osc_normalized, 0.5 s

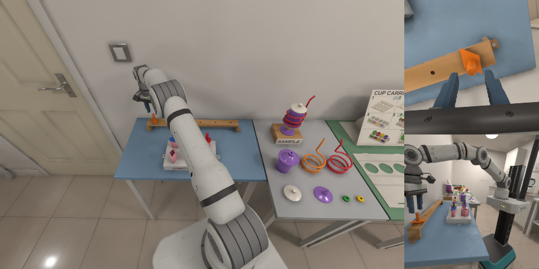R 795 50 137, 0 -1 -100, 65 76 0, 38. Base. Head -25 48. Camera -4 117 768, 61 -28 -74, -42 -91 0

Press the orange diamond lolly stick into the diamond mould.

[0.002, -0.001, -0.279, 0.000, 0.000, 0.000, 0.85, 0.000, 0.000, 0.000, 0.000, 0.000]
